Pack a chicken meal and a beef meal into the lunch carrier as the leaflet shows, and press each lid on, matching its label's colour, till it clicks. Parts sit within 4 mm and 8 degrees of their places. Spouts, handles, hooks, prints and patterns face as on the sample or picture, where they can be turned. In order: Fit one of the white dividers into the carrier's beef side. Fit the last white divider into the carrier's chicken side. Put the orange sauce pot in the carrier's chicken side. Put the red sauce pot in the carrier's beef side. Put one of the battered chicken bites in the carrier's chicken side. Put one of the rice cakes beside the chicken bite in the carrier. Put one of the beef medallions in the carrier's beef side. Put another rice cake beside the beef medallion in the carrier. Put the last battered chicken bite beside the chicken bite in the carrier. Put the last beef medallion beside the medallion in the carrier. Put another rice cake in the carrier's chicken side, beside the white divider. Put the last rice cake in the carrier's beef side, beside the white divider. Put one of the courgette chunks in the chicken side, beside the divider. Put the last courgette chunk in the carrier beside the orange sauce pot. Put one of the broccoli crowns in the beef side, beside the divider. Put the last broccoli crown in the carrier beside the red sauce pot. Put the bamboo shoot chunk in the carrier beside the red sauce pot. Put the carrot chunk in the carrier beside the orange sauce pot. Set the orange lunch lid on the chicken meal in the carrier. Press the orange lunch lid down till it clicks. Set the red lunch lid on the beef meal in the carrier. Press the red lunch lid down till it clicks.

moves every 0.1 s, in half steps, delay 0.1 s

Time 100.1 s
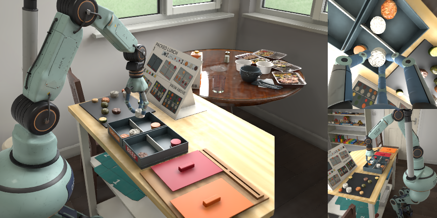C526 R472659567502599487433511574033t500462647i517508647m485508647e430541521

R532500387493480503500
R533500386492480502500
R534502389492480502500
R533504393493482503500
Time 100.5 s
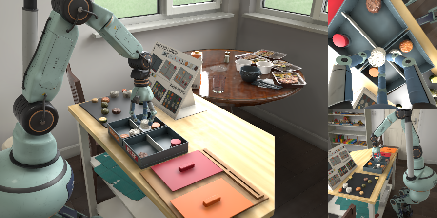C526 R479659542502599483422512562033t500462647i517508647m485508647e429538511

R532508399494484501500
R524518423494486501500
R515526450494490501500
R508520477496494500500i494500498m504500498
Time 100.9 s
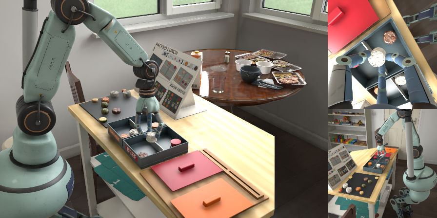C526 R485661520502598481415512551033t500462647i517508647m485508647e430537506

Ri493501498m505500498
Ri493501498m506500498
Ri494499498m506499498
R502500501501502498500i496497498m504498498
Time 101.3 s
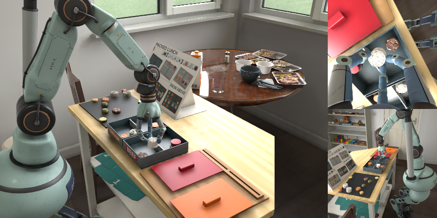C526 R486664517503598479413513548030t500462647i512510647m487509647e431538506

R500500500505510492500i499494499m502496499
R497498501509518482500
R496498500512522477500
R496500500515524476500
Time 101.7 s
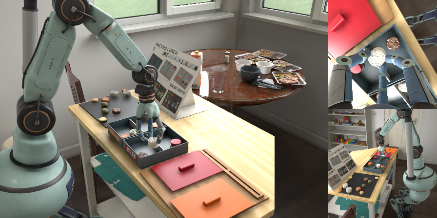C526 R486664518508598482418517555029t500461647i512508646m489508646e429537505

R496500500514524478500
R497502501513520480500
R497516501509512487500
R497532501
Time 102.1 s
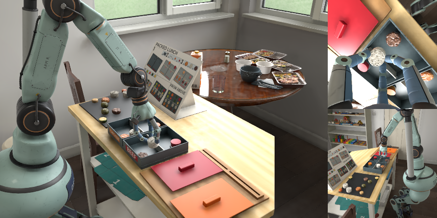C526 R486664518522597490432523570028t500461648i512508646m489508646e423534502

R502538501
R500534500
R498526499
R500518500
